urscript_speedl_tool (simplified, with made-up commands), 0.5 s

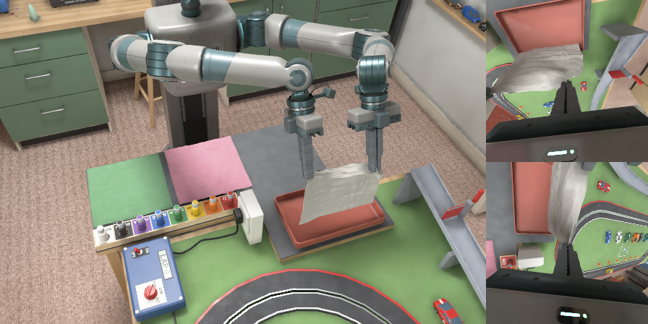R 179 848 718, 15 89 -43, 29 -46 -84, 2. L 365 859 754, 14 89 -43, 94 1 33, 3. Camera 1130, 1 75 66, 100 -1 0

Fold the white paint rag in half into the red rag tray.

right: speedl(in_tool([0.000, 0.022, 0.036, -0.01, 0.00, 0.00]), a=5)
right: rq_move(255)
left: speedl(in_tool([-0.024, 0.000, 0.037, 0.01, -0.01, 0.00]), a=5)
left: rq_move(255)
